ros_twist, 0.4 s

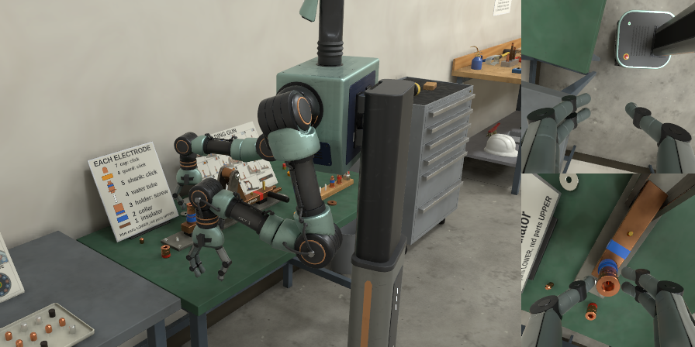R 611 -164 123, -1 0 -100, -94 -33 0, 36, tips 0 -27 145, 12 26 146, -12 26 146. L 293 230 147, 0 0 -100, -100 1 0, 48, tips 0 33 145, 12 -32 146, -12 -32 146. Base. Camera -408 1339 940, 41 -84 -36, -90 -44 -1

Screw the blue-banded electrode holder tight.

right_twist: {linear: {x: 0.001, y: 0.001, z: 0.000}, angular: {x: 0.01, y: -0.01, z: 1.91}}
right_gripper: {position: 0.036}
right_thumb: {thumb_x: 0.000, thumb_y: 0.000, thumb_z: 0.000}
right_index: {index_x: 0.000, index_y: 0.000, index_z: 0.000}
right_middle: {middle_x: 0.000, middle_y: 0.000, middle_z: 0.000}
left_twist: {linear: {x: 0.000, y: 0.000, z: 0.000}, angular: {x: 0.00, y: 0.00, z: 0.00}}
left_gripper: {position: 0.048}
left_thumb: {thumb_x: 0.000, thumb_y: 0.000, thumb_z: 0.000}
left_index: {index_x: 0.000, index_y: 0.000, index_z: 0.000}
left_middle: {middle_x: 0.000, middle_y: 0.000, middle_z: 0.000}
cmd_vel: {linear: {x: 0.000, y: 0.000}, angular: {z: 0.000}}
